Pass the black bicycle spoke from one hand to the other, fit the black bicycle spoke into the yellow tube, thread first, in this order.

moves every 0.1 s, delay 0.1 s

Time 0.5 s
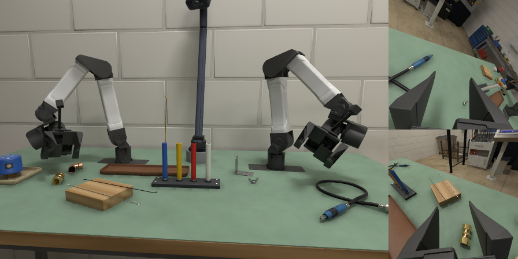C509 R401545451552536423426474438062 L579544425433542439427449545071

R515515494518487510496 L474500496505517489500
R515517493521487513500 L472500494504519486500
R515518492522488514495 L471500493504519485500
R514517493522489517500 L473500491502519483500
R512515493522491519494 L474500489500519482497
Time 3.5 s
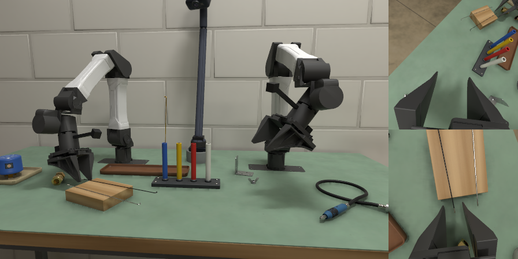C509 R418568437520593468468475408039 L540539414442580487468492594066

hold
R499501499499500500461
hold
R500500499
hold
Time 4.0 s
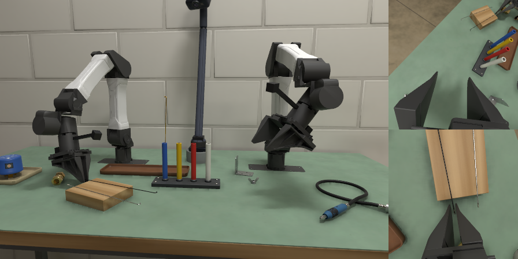C509 R418569437519593468468475409001 L540539414442580487468492594066

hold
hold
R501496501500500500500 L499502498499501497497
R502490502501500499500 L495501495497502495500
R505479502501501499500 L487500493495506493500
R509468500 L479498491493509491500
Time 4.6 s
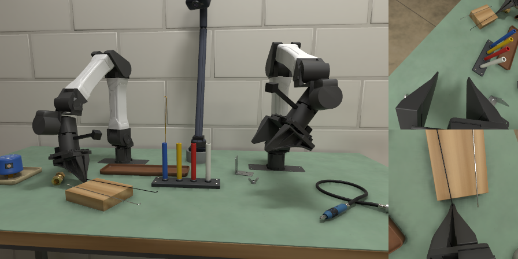C509 R418568437519592467469474409001 L539539414443581488470493595063

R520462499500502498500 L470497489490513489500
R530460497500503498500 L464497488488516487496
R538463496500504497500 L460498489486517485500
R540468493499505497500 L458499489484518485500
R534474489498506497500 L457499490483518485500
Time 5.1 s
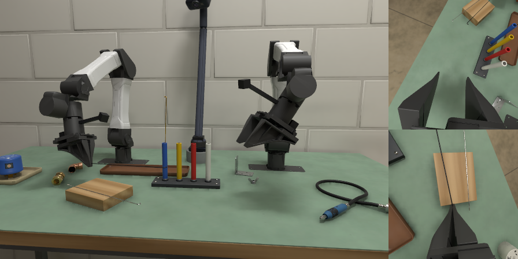C509 R427553434520591463470470409001 L525537412451586489489507599059

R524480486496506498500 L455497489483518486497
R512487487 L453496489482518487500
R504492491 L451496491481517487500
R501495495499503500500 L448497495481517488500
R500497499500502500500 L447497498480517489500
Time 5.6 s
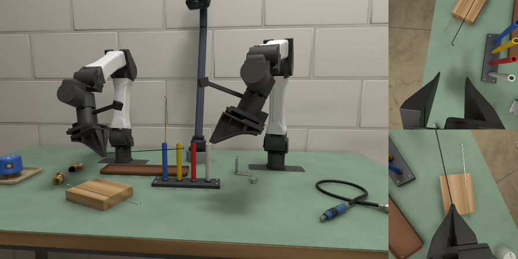C509 R436547431522589460467468411001 L506535410460590483515525596056

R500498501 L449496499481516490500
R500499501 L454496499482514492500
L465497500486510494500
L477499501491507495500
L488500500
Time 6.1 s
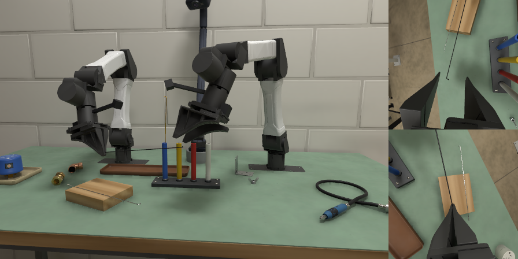C509 R436547431521589459467467411001 L487533412464589473536540584056

hold
L499502499
hold
hold
L501504499499499497500
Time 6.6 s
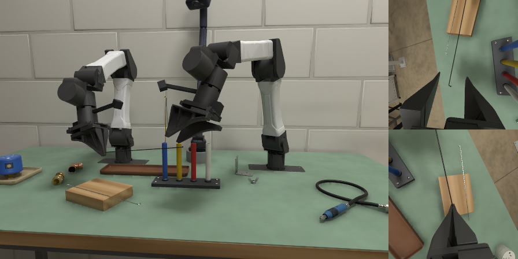C509 R436547431521589459467467411001 L484533412464589471538542582056

L500506499499497494500
L497509497498496492500
L494511496497495491500
L492515492497495493500
L490517488496496496500
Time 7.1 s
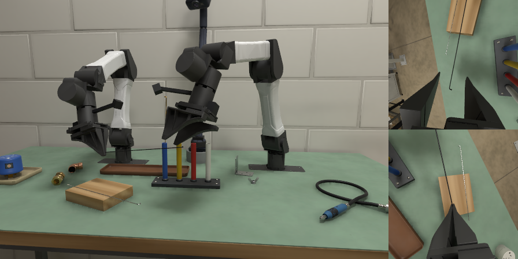C509 R436547431521589459467467411001 L482535412470590468539542582056

L492518488498498497500
L493516490
L494511492499500500500
hold
hold
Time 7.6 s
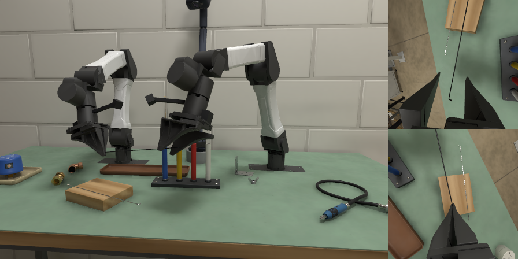C509 R436547431521589459467467411001 L480541410474591467539541582056

L498501498499500501460
L498500498499500501460
L498500498499500501460
L498499498499500501476
hold
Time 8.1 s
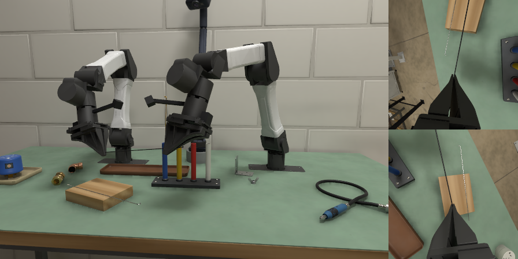C509 R436547431522589459467468411001 L480541409473591467539541582001

hold
hold
hold
R499500500501501500529
hold
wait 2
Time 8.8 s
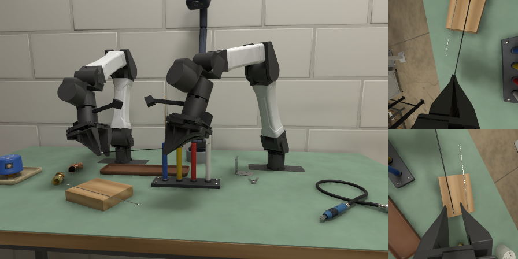C509 R436546431522589459467468412030 L480541409473591467539541582001

R497499502 L498499498499501500500
R494498505 L497498497498502501500
R488495508 L497495495496504502500
R481491513 L498491493494507502500
R481488515501498498500 L501485490490511503500
R486486515502496495500 L505478485486515503500
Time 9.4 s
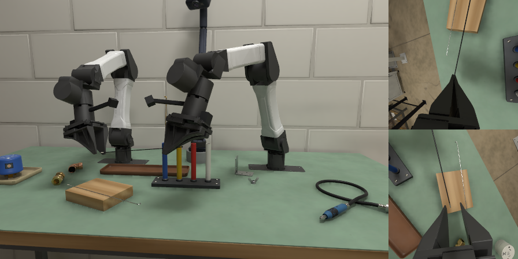C509 R430544432519589458463467413030 L480540408472589465541544580001

R499487513503494492500 L507472482483519504500
R513487508504493488500 L507467479480522504500
R524488504506492485500 L507465479479524504500
R530487501506493484500 L506464480478525504500
R532486499506494483500 L506463482477526504500
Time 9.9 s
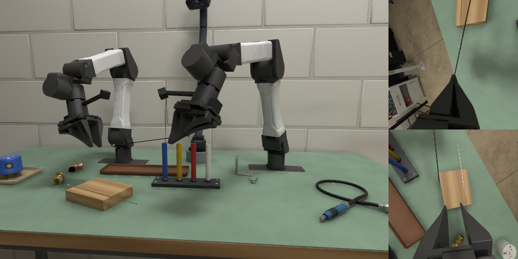C509 R431540433531588463465474410030 L485530400461580455554559560001

R533486498506495482500 L506463484477526504500
R532486496507496482500 L505463487477527504500
R532486495507497481500 L504463489477527504500
R532485495507497482500 L503464491477527503500
R532486495507497481500 L503462493476526504500
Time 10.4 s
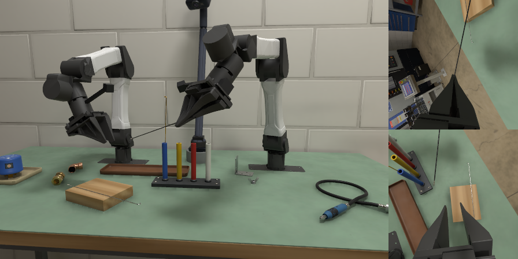C509 R442536431548583472469486406030 L489519395446568450563572529001

R532485494507497482500 L502462495476526504500
R531485493508498481500 L502463498476526504500
R530484493507498482500 L501463500476526504500
R527485493507498483500 L501464503476526504500
R523486495506498485500 L500464506476526504500
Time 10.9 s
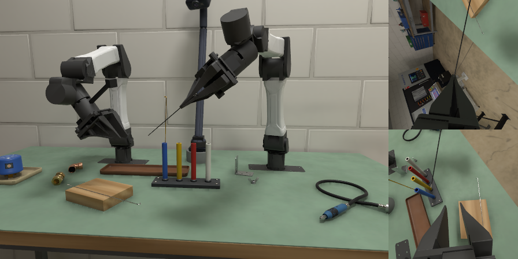C509 R452532429564574480472499404030 L491508393431553451564577494001

R519488496505499488500 L500464509476526504500
R514490498 L499465512476526504500
L500467515476526504500
L499469519476526504500
R502497499502501497500 L499470522476525504500
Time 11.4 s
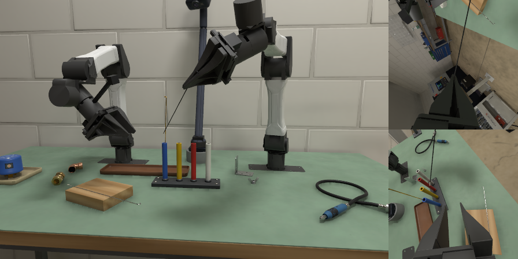C509 R457530428570569484473504404030 L492498396418540460555573459001

L498470524476525504500
L498471525476525504500
L498474527477525504500
L499477531478525504500
L499480535479525503500
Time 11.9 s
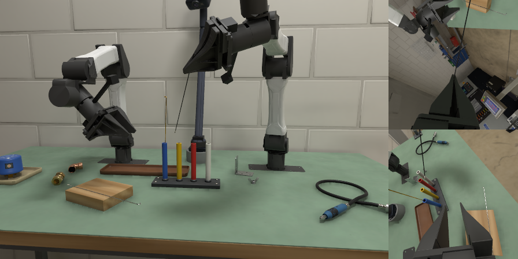C509 R457530428571569484473505404030 L492489404408529475538560430001

L499483539480524503500
L498486541480524503500
L497487543481524503500
L497489544480524503500
L498490545480524503500
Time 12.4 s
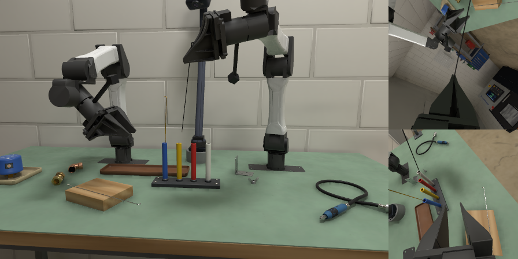C509 R457530428571569484473505404030 L490483417402521494515542411001

L500491546480524503500
L501493547480524503500
L501494548480524503500
L500493549480523503500
L500494550480523503500
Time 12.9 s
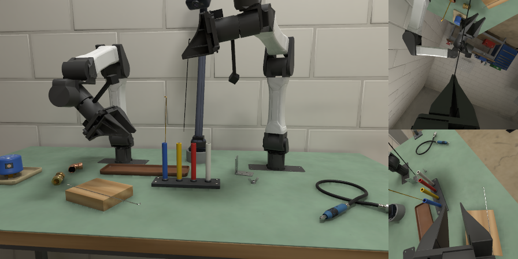C509 R457530428571569484473505404030 L489479433403519516488520403001

L500496551480523503500
L501499550480522503500
L504501547481521503500
L504504539484519502500
L502508530488516501500
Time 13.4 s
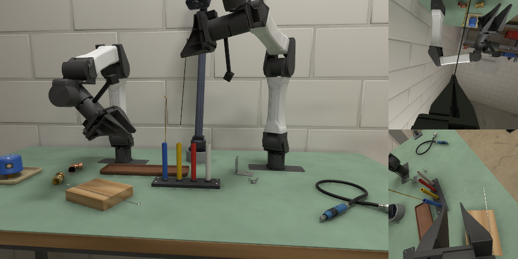C509 R457530428571569484473505404030 L488477449409521535464496407001

L499513519492512499500
L496518508497507496500
L495517500
L495512497
L496508496500500498500
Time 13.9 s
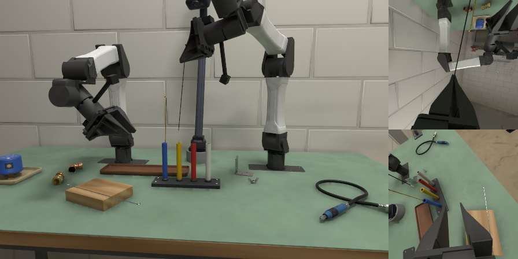C509 R457530428571569484473505404030 L486482453413525543454492411001

hold
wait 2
L500501499
L500503498500499499500
L500506497500498498500
L500510495500498497500
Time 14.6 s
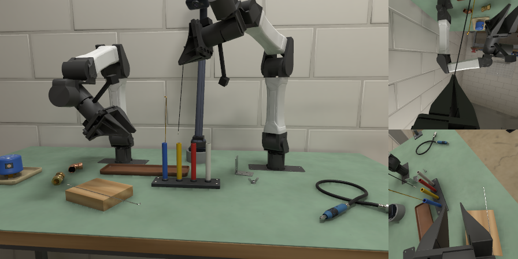C509 R457530428571569484473505404030 L486483453413526543454493411001

L498511494501498496500
L497510494
L497509496501500498500
L498506498501500498500
L499505499501500499500
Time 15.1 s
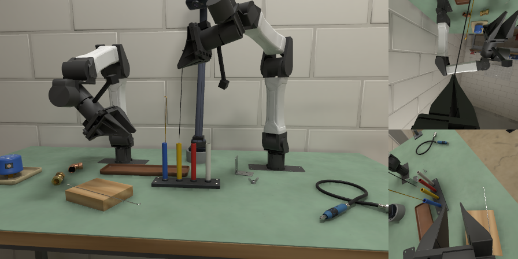C509 R457530428571569484473505404030 L485486451414528542455495411001

L499503499
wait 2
L499501500
L499502500501501500500
L497504499
L496506498502501499500
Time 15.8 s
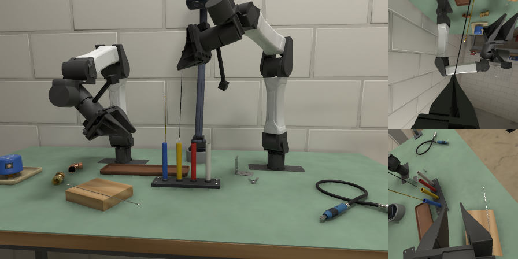C509 R457530428571569484473505404030 L485487451414528542455497411001

L495508497502501499500
L494509496503501498500
L494510496
L494511495502500498500
L494511495
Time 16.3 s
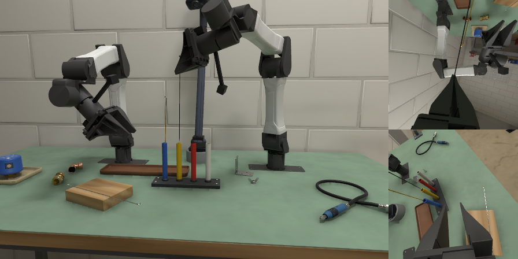C509 R457530428571569484473505404030 L483491450415529543455501411001

L493513494
L493519493
L494526494499499500500
L495530495
L496530496
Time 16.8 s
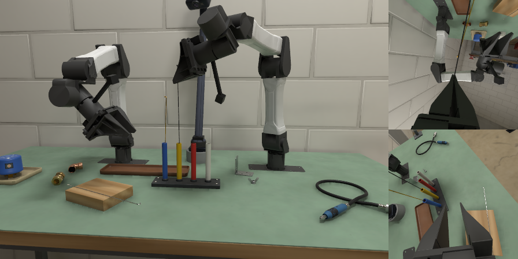C509 R457530428571569484473505404030 L482499449416531544455505411001

L496530496
L496530496
L497531497496499502500
L497531497
L498529496
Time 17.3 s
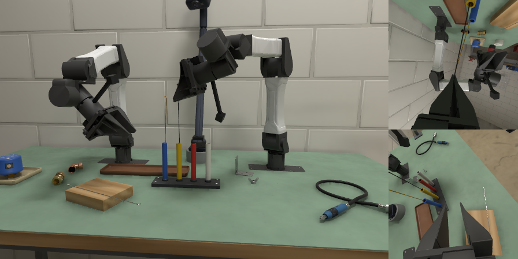C509 R457530428571569484473505404030 L482513449416531544455504411001

L498525496
L498519497498500502500
L499512499
L499506500499500501500
hold
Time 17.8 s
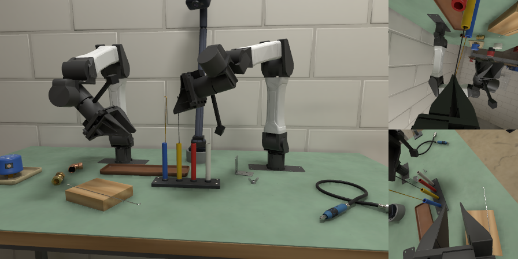C509 R457530428571569484473505404030 L482519449415530544454503411001

hold
L500505498499500499529
hold
hold
L500503499
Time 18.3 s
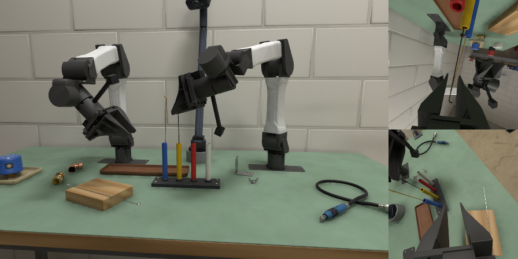C509 R457530428571569484473505404030 L482520449415530544454503411029

hold
L504501498
L508499495500499499509
L516494491500498499500
L523489488500497499511
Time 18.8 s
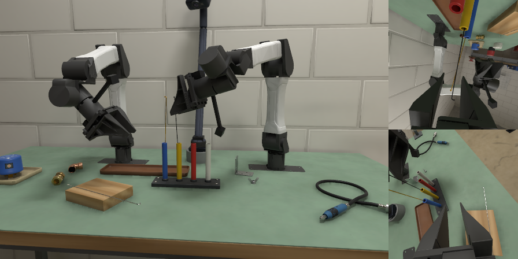C509 R457530428571569484473505404030 L483519447415530543456502410038

L531483486500494500500
R502498501 L537477486501491500500
L538475487502487500500
L536476487502485500500
L528481490503486499500
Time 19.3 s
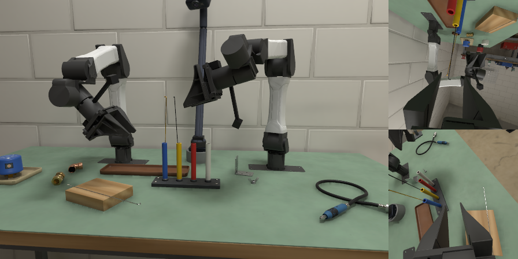C509 R457529428571569484473505404030 L495511440410530530468499405049

L520489493504489499500
L512495496504492498500
hold
hold
hold
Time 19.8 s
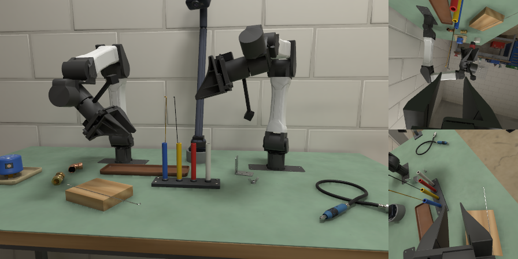C509 R457529428571569484473505404030 L500508438407530522477502403049

L501501499
hold
hold
hold
hold
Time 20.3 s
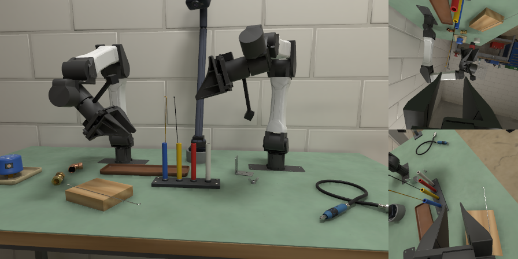C509 R457529428571569484473505404030 L501508438407530522478503403049

hold
hold
hold
hold
hold
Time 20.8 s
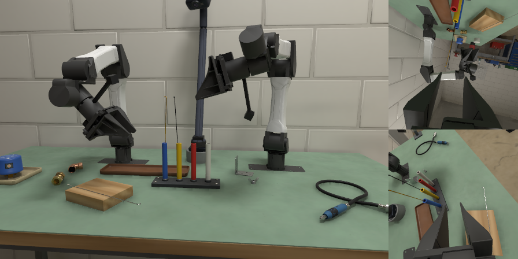C509 R457529428571569484473505404030 L501508438407530522478503403049

done
